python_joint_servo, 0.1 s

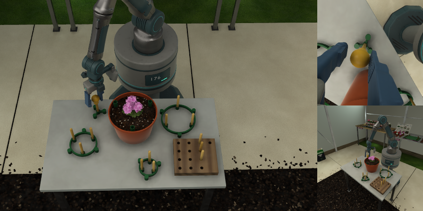R joints 61 25 131 -1 24 -75, 223 -347 111, -1 0 -100, -26 97 0, 52. Torso joints 28. Base. Camera 1368 -579 1657, -52 25 -82, 41 91 2
arm.servo_j([1.060, 0.440, 2.289, -0.011, 0.413, -1.311])
arm.gripper.move(0.052)
torso.move(0.028)
base.move(0.000, 0.000, 0.000)

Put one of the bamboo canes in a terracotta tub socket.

arm.servo_j([1.056, 0.380, 2.295, -0.010, 0.467, -1.309])
